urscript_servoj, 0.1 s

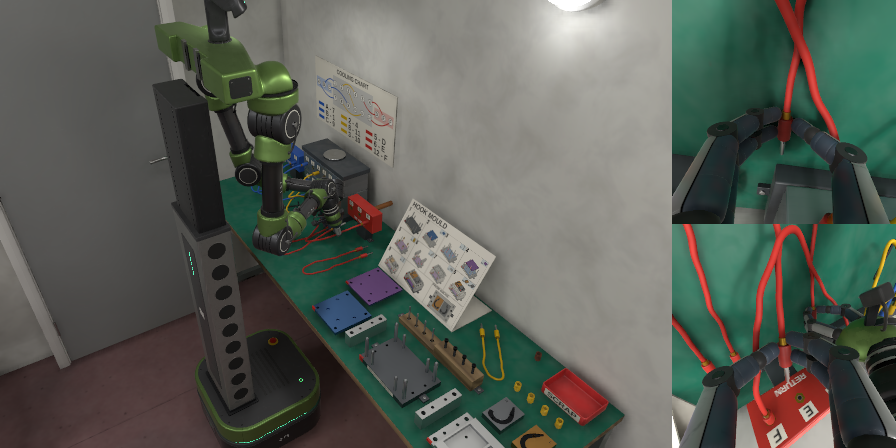R joints -31 -15 110 -18 -90 -48, 391 -39 932, 32 45 -84, 3 88 48, 8, tips 0 -13 144, 12 10 146, -12 13 146. L joints -29 6 72 -35 -99 -53, 444 93 837, 8 1 -100, -10 100 0, 12, tips 0 17 145, 12 -11 146, -12 -13 147. Torso joints 792. Base. Camera -520 -1490 2150, 44 69 -57, 84 -54 -1
servoj([-0.5407, -0.2667, 1.9178, -0.3080, -1.5704, -0.8304]) # right
rq_move(239) # right
set_thumb([0.000, -0.013, 0.144]) # right
set_index([0.012, 0.010, 0.146]) # right
set_middle([-0.012, 0.013, 0.146]) # right
servoj([-0.5131, 0.1062, 1.2628, -0.6035, -1.7326, -0.9176]) # left
rq_move(231) # left
set_thumb([0.000, 0.017, 0.145]) # left
set_index([0.012, -0.011, 0.146]) # left
set_middle([-0.012, -0.013, 0.147]) # left
set_torso([0.792])
set_base([0.000, 0.000, 0.0000])

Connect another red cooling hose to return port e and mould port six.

servoj([-0.5401, -0.2659, 1.9190, -0.3073, -1.5730, -0.8328]) # right
rq_move(255) # right
set_thumb([0.000, 0.006, 0.135]) # right
set_index([0.012, -0.006, 0.139]) # right
set_middle([-0.012, -0.004, 0.139]) # right
servoj([-0.5104, 0.1034, 1.2552, -0.6030, -1.7208, -0.9143]) # left
rq_move(255) # left
set_thumb([0.000, -0.003, 0.136]) # left
set_index([0.012, 0.003, 0.140]) # left
set_middle([-0.012, 0.002, 0.140]) # left
set_base([0.000, 0.000, 0.0002])
